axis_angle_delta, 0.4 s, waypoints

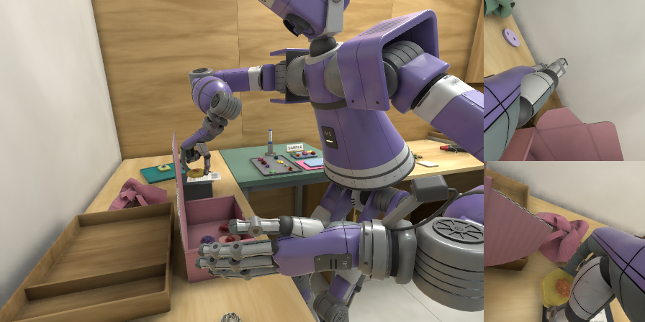R 427 -152 131, 0 0 -100, 77 -64 0, 31, tips 15 15 124, 14 77 125, 6 45 63, -10 42 56. L 442 290 218, 14 -97 18, -95 -7 32, 30, tips 55 -104 75, 27 -143 97, 4 -154 102, -18 -145 97. Base. Camera 592 578 387, -38 -87 -30, -91 41 -4

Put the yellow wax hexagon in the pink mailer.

right position: -0.7 6.8 -0.2; rotation: 0.02 0.01 1.00 17.6; gripper: 1.6; thumb: 0.1 1.1 -0.1; index: 0.1 -1.3 -0.2; middle: 0.0 0.0 0.0; ring: 0.0 -0.1 0.0
left position: 0.0 0.0 -0.1; gripper: 3.0; index: 0.0 0.0 -0.1; middle: 0.0 0.0 0.0; ring: 0.0 0.0 0.0
base: 0.0 0.0 0.0
